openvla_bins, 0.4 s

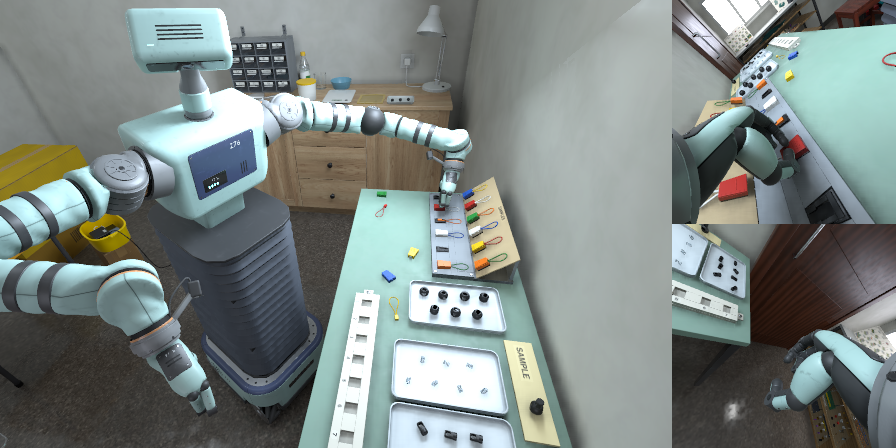R -203 270 528, 6 78 62, 64 44 -63, 16, tips 14 19 91, 14 60 92, 5 36 62. L 341 -60 1108, -8 78 61, 17 -60 78, 1, tips 15 -27 91, 16 -46 92, 5 -36 62. Base. Camera 688, -6 -78 -62

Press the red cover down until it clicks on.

128 128 128 128 128 128 53 128 128 128 128 128 128 128 128 128 128 131 131 128 128 128 0 128 124 128 128 129 128 128 128 128 128 128 128
